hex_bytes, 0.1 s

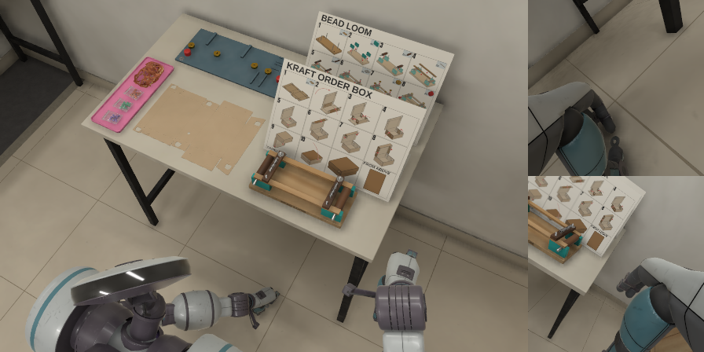R 242 1111 376, -1 100 0, 47 0 88, 119, tips 21 -14 152, 30 130 154, 6 130 155. L -84 2068 629, 0 100 0, -74 0 -67, 13, tips 24 -35 133, 26 -82 135, 9 -55 93. Base. Camera 2068, -4 85 53, 100 5 0

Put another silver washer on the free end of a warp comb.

8008008008008008000008008008008008008008008008008017FF7EC800800800E54800800800800800800800800800800800800
